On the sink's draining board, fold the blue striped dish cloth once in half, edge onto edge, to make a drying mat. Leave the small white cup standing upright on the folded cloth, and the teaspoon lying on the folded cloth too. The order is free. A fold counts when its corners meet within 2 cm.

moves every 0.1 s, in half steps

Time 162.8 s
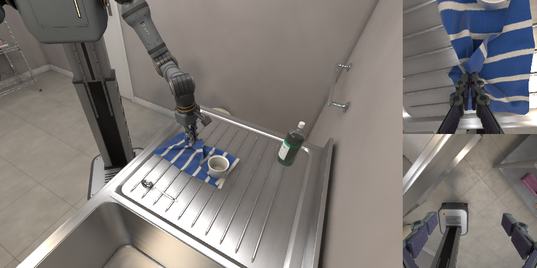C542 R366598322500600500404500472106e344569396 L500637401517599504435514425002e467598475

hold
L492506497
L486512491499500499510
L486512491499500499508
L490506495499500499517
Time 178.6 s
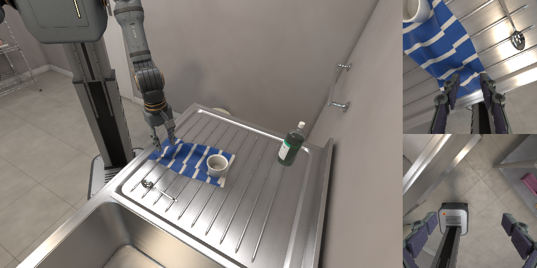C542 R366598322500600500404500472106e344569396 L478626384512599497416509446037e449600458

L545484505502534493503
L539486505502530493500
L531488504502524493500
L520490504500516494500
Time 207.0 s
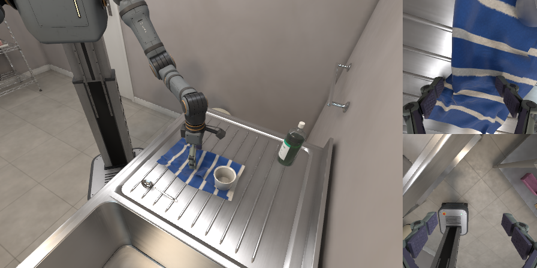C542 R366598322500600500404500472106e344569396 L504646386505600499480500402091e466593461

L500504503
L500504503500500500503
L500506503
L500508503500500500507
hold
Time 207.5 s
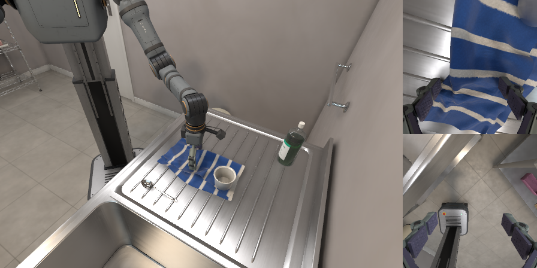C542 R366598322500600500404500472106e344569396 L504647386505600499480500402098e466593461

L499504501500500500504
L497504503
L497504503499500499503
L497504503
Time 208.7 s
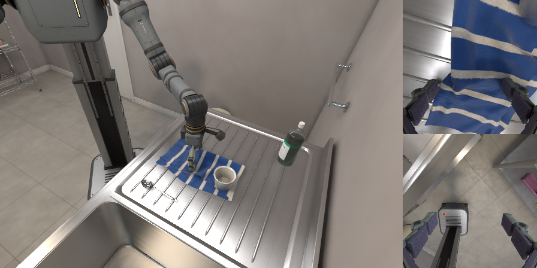C542 R366598322500600500404500472106e344569396 L503647386505600499480500402105e466594461

L486444505499506499500
L468438507499512499495
L451448509500520497500
L439460509500526497492
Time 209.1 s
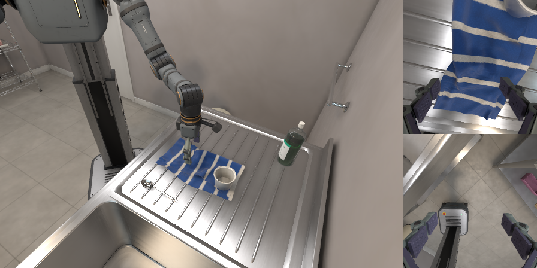C542 R366598322500600500404500472106e344569396 L500640387506600498476499403100e466595463

L433476509499530496500
L431486510499532496483
L430496509499532496500
L433502509500530497483
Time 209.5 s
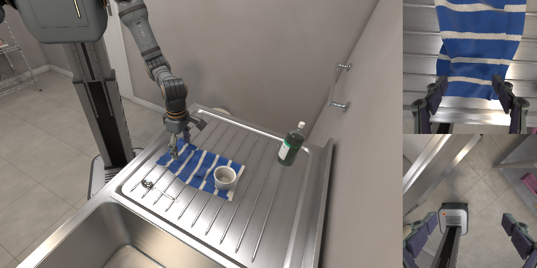C542 R366598322500600500404500472106e344569396 L488637388508600496458500409077e460599466

L439506509500526497500
L449506509500522497500
L466504507
L481502503500508500500
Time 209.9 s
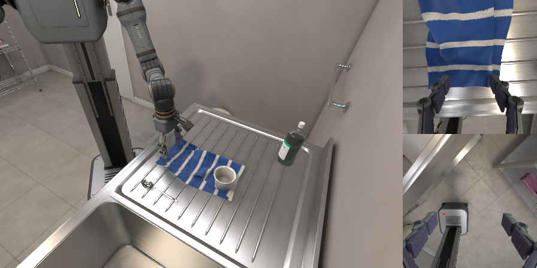C542 R366598322500600500404500472106e344569396 L481638389509599495448500415070e454602468

hold
L499498501
hold
hold
L492500500501500501489
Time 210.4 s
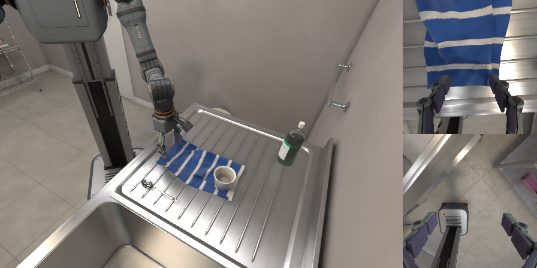C542 R366598322500600500404500472106e344569396 L481638389509599495447500415070e453602468

L485502495501502504479
L479504492503502506500
L478504490503502506472
L478504490503502506500
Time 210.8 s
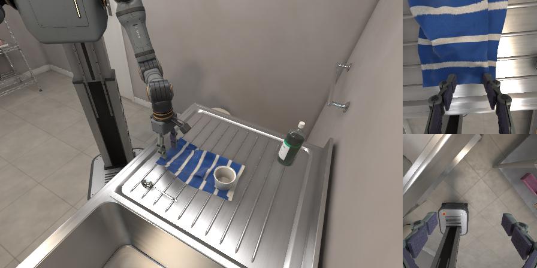C542 R366598322500600500404500472106e344569396 L478639388506600496446500416042e452602466

L478506490503502506493
L482510495
L487514498503500503500
L494518503
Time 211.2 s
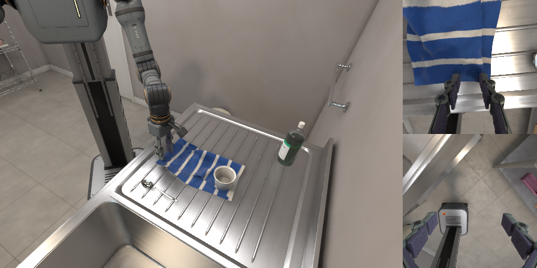C542 R366598322500600500404500472106e344569396 L475641387504600497446500416035e450602464

L498518504501500501500
L500512503
hold
L500502503
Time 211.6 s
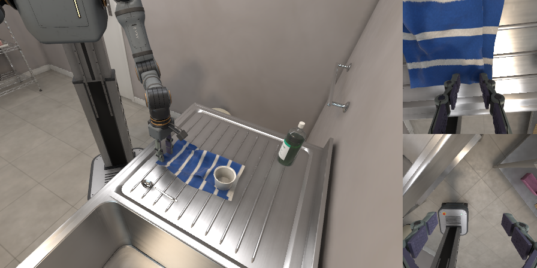C542 R366598322500600500404500472106e344569396 L475643387503600498446500416035e450602465

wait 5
L500502503
L500504503499500501500
L499504501499500501504
hold
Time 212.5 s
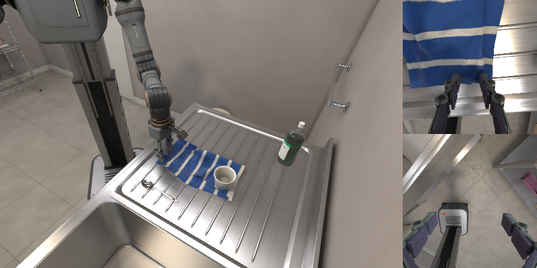C542 R366598322500600500404500472106e344569396 L475643387503600498446499416035e450602465

L496504498500500500509
L495504497
L496502496500500500504
L496504496
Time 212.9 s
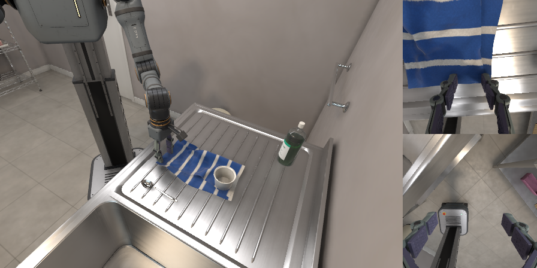C542 R366598322500600500404500472106e344569396 L475644386503600498446500416047e450602464

L496502496
hold
hold
L497504500
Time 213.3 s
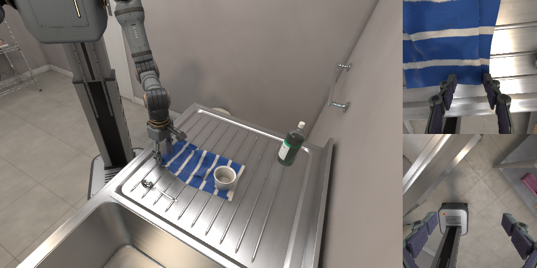C542 R366598322500600500404500472106e344569396 L474644386503600498446500416048e449602463

L499504501
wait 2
L497484500499500501504
L496470498497500500508
L497456497
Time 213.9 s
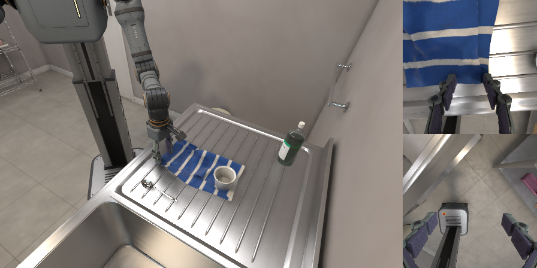C542 R366599322500600500404500472106e344569396 L474642385503600498446500416053e449602463

L496452498
L497464500500500500500
hold
hold
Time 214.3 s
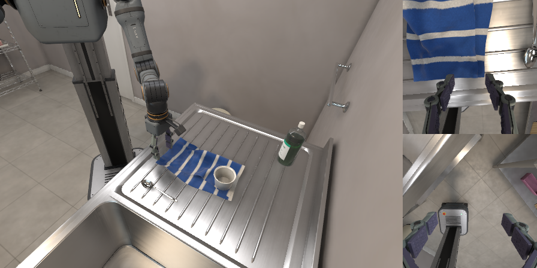C542 R366598322500600500404500472106e344569396 L474637385503600497446499416056e450601462

hold
L499498501
hold
hold
hold
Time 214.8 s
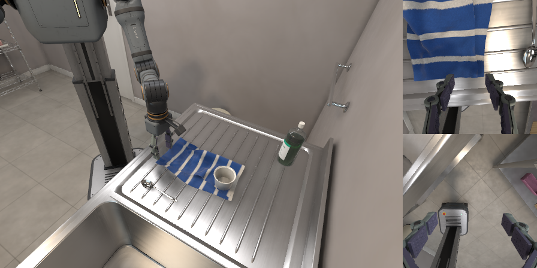C542 R366598322500600500404500472106e344569396 L474636385503600498446499416056e450601462

L498490483499500499496
L498482462496498496488
L497470433495498491500
L493464412494496487486
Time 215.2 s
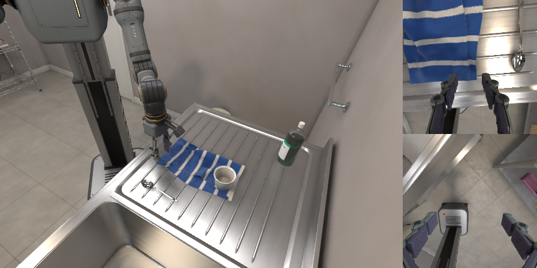C542 R366598322500600500404500472106e344569396 L474634380504600496446499416044e448600457

L491464395492496485500
L492470386491494484490
L492480386489496485500
L491490395489496485496
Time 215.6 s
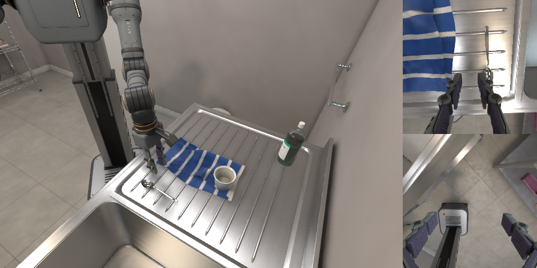C542 R366598322500600500404500472106e344569396 L473630361513599493449500414027e444592443

L493498415492496488500
L495500435493498490500
L498500462495498494500
hold
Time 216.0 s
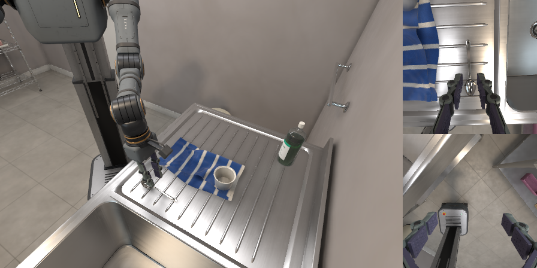C542 R366598322500600500404500472106e344570396 L472630350518598490450501413026e442584435

L499498496
hold
hold
hold
L510518499
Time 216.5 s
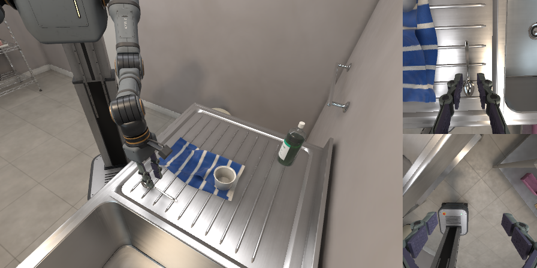C542 R366598322500600500404500472106e344569396 L472630350518598489450500413026e442584435

L520536495499498499500
L529552493
L529556493497498497497
L520552498
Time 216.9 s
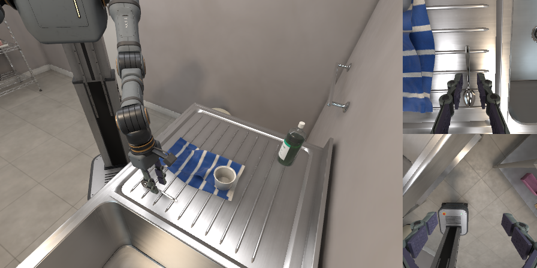C542 R366598322500600500404500472106e344569396 L475636348519598489451500413026e444583434

L508544500
L503528503
hold
hold
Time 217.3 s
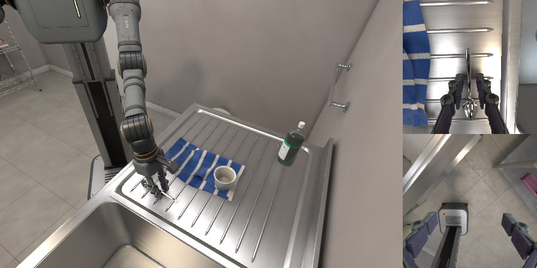C542 R366598322500600500404500472106e344569396 L477643348520597489451500413023e444582434

L500498503500500500477
hold
hold
hold
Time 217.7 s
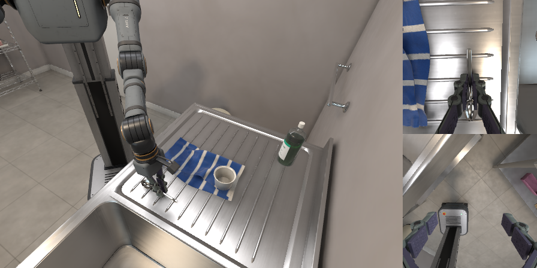C542 R366598322500600500404500472106e344569396 L477643348520597489451500413006e444582433

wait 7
L498496504
hold
hold
hold
L498476504
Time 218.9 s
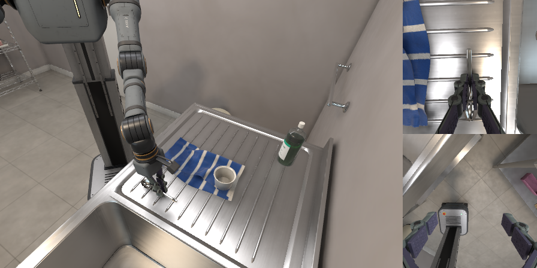C542 R366598322500600500404500472106e344569396 L477643348520597489451500413006e444582433

L500454508
L511438528500496500500
L527438554500494500500
L547452582500490500500
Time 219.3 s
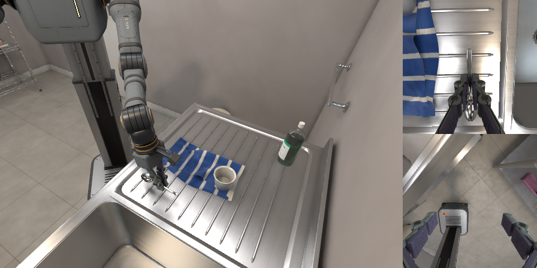C542 R366599322500600500404500472106e344569396 L478636351520597489452500412006e445585436

L560468602500488500500
L566484615501488501500
L570496620503486500500
L566510615503488500500
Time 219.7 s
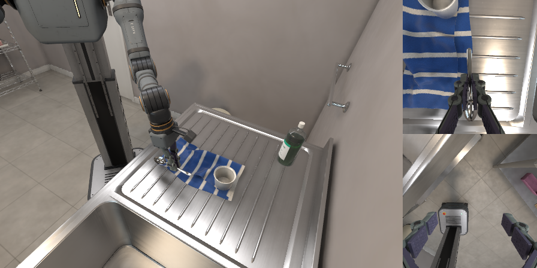C542 R366598322500600500404500472106e344569396 L488632367520597489458499409006e451594449

L559522605503488500500
L544534579
L527542551
L513544526
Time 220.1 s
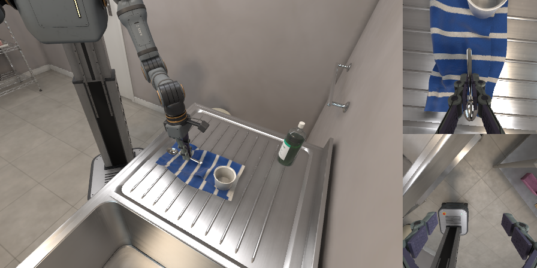C542 R366598322500600500404500472106e344569396 L495635380521597491462500408006e458598461

L504542510500498500500
L501528504
hold
hold
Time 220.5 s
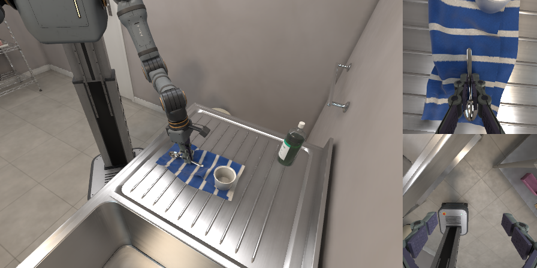C542 R366598322500600500404500472106e344569396 L497642381521598492463500407006e458598462

hold
hold
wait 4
L497498500
hold
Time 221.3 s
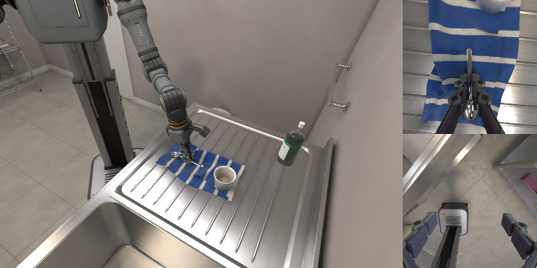C542 R366598322500600500404500472106e344569396 L497642381521597492463500407006e458599463

hold
hold
hold
L497498503500500500510
L497500503500500500518
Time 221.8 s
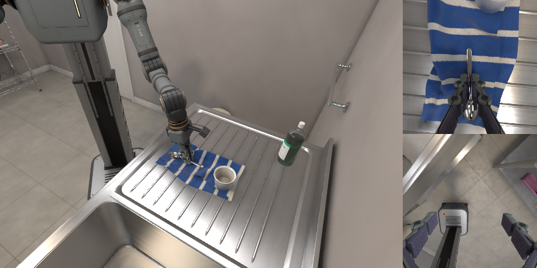C542 R366598322500600500404500472106e344569396 L496642381521597492463500407006e458598462

hold
L500496503
L500492503
L500486503
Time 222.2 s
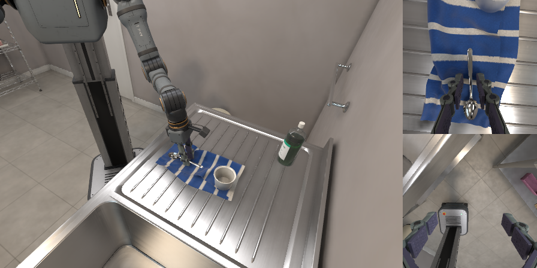C542 R366598322500600500404500472106e344569396 L496642381521598492463500407024e458598462

L499472501
L497456500500500500511
L490436495499504499500
L481420488497508497532
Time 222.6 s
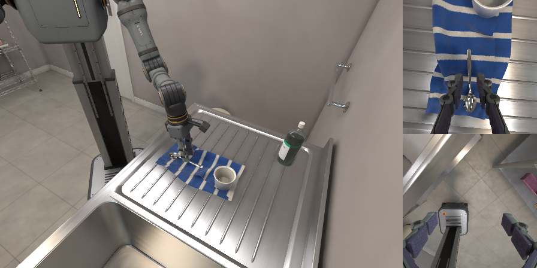C542 R366598322500600500404500472106e344569396 L496637381521597491463500407025e458598462

L462412472497518494500
L443410457496528493540
L426414445495536491533
L420416438493538490538
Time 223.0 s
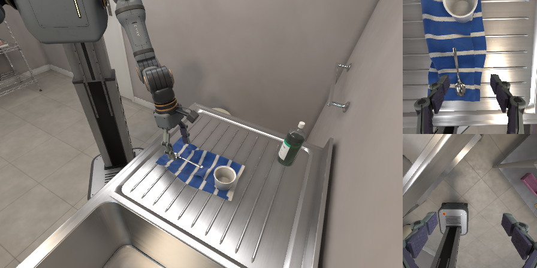C542 R366598322500600500404500472106e344569396 L488622374523596485449499414080e454597456

L421418439493538490500
L425424444493534490519
L439438456495528491500
L454452466496522493500
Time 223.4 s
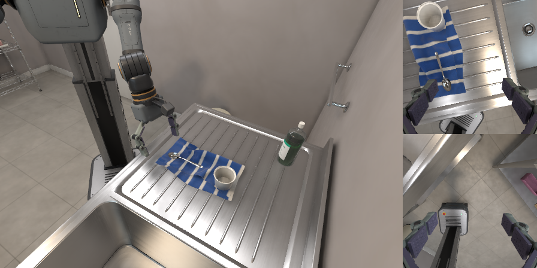C542 R366598322500600500404500472106e344569396 L477612366524595479435500424106e443595448

L473470482
L486484491499508499500
hold
hold
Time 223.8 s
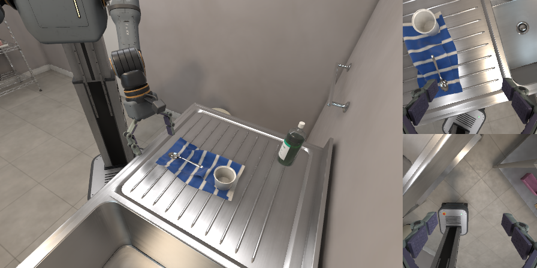C542 R366598322500600500404500472106e344569396 L474608363525594477431500428106e440594445

hold
hold
hold
hold
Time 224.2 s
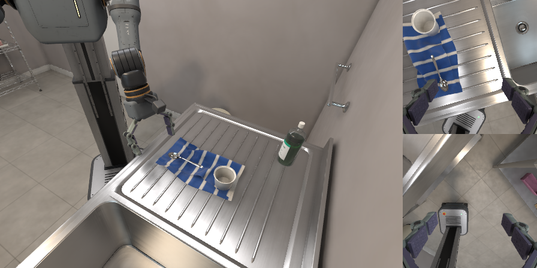C542 R366598322500600500404500472106e344569396 L474608363525594476431500428106e440594445

hold
hold
